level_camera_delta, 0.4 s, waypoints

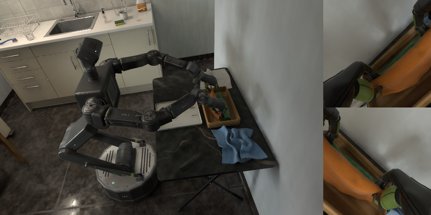R 203 968 982, 10 99 0, 98 -10 17, 2, tips 16 41 122, 23 59 125, 6 58 124, -10 43 56, -22 42 51. L 195 968 1189, 11 99 1, -99 10 11, 2, tips 17 -41 123, 24 -58 125, 6 -56 125, -10 -43 56, -22 -41 51. Base. Camera 1029, -10 66 74, 99 15 0

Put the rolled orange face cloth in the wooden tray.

R491512500500500500498t501509497i499494498m500495498r500499500l500500500 L491512500500500500498t500489496i499508497m499505497r500500500l500500500
